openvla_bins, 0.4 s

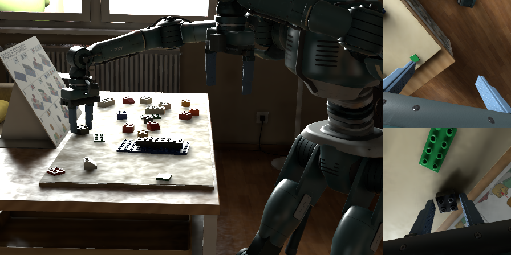R -328 -1 1899, -2 97 25, -66 17 -73, 45. L 81 -96 1416, -2 97 25, 61 21 -77, 110. Base. Camera 520, 2 -97 -25

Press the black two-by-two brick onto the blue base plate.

128 128 128 128 128 128 12 128 128 128 128 128 128 255 128 128 128
